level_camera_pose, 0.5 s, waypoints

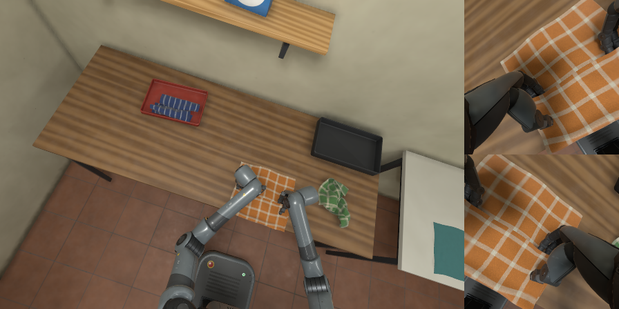R 368 1117 133, -27 79 -55, 23 60 76, 40, tips 17 14 124, 26 73 124, 6 69 123, -13 40 65. L 179 1116 191, -9 80 -60, -24 -60 -76, 42, tips 17 -14 124, 26 -74 125, 6 -71 123, -13 -40 66. Base. Camera 1146, 11 94 33, 99 -11 0
R592779283473579445523560576040t500500500i500500500m500500500r500500500 L545779298491580440476440424042t500500500i500500500m500500500r500500500 B500500500

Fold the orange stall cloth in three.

R592781284473579445523561576064t500498500i502518499m500527501r500500502 L545780299491579439476439424061t500502499i501487498m500479500
